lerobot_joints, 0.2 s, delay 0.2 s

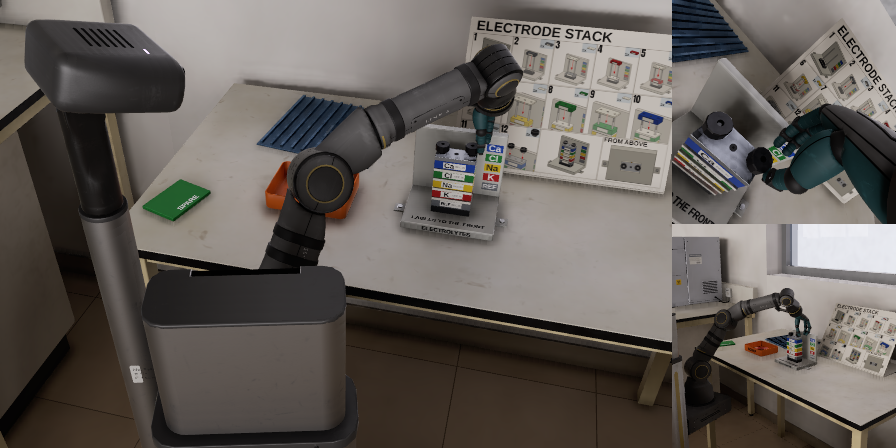R joints 23 29 -60 56 55 83 -52, 391 -372 159, 0 0 -100, 96 -29 0, 26, tips 11 20 104, 18 58 106, 3 58 105. Torso joints 291. Base. Camera -731 -79 843, 79 -2 -61, -4 -100 -1
{"j1.pos": 22.8, "j2.pos": 29.3, "j3.pos": -59.7, "j4.pos": 56.1, "j5.pos": 55.3, "j6.pos": 83.5, "j7.pos": -51.6, "grip.pos": 32, "thumb_x.pos": 10.9, "thumb_y.pos": 19.8, "thumb_z.pos": 104.1, "index_x.pos": 18.3, "index_y.pos": 58.1, "index_z.pos": 105.5, "middle_x.pos": 3.0, "middle_y.pos": 58.1, "middle_z.pos": 105.1, "t1.pos": 290.7, "forward.pos": 0.0, "left.pos": 0.0, "turn_left.pos": 0.0}

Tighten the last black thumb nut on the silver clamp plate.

{"j1.pos": 11.2, "j2.pos": 21.3, "j3.pos": -66.1, "j4.pos": 67.9, "j5.pos": 49.6, "j6.pos": 80.2, "j7.pos": -53.9, "grip.pos": 30, "thumb_x.pos": 14.1, "thumb_y.pos": 22.0, "thumb_z.pos": 104.4, "index_x.pos": 18.2, "index_y.pos": 58.2, "index_z.pos": 105.5, "middle_x.pos": 2.9, "middle_y.pos": 58.2, "middle_z.pos": 105.1, "t1.pos": 290.6, "forward.pos": -0.1, "left.pos": -0.1, "turn_left.pos": 0.0}
